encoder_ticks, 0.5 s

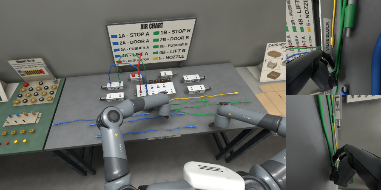R joints 110 91 -124 119 -148 76 -122, 527 -446 7, 3 -77 -64, 98 -10 17, 0, tips 15 35 107, 25 58 109, 6 44 69, -13 40 61. L joints 106 38 -105 86 -127 82 -129, 640 120 9, 17 74 -65, -98 18 -5, 0, tips 15 -33 108, 25 -56 110, 6 -44 69, -13 -40 61. Torso joints 516. Base. Camera 33 140 854, 64 -3 -77, -8 -100 -3
3304,3089,638,3406,364,2918,664,0,15,35,107,25,58,109,6,44,69,-13,40,61,3255,2478,856,3029,603,2986,583,0,15,-33,108,25,-56,110,6,-44,69,-13,-40,61,516,0,0,2048

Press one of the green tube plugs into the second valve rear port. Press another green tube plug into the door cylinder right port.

3310,3079,700,3332,534,2966,691,0,20,45,102,24,46,101,6,44,64,-13,41,57,3248,2504,915,2981,695,3000,588,0,18,-45,102,24,-45,103,6,-44,64,-13,-41,57,516,0,0,2048
